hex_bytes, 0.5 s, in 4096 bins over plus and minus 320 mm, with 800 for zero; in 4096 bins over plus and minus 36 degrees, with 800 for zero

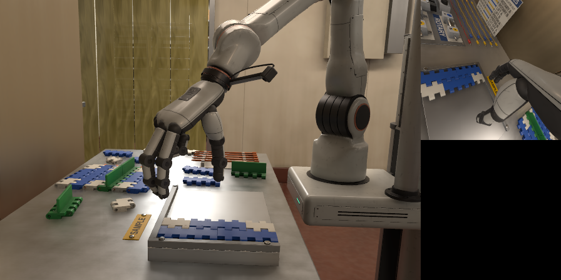R -34 222 733, 3 100 3, -81 5 -59, 114, tips 21 -1 177, 34 134 178, 9 134 178, -14 58 93, -30 56 85. Base. Camera 315, 0 19 98, 100 -2 0

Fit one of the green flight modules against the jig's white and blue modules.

6CE9147F97EB7FD4F129B800800800800800800800800800800800800800800800800800800
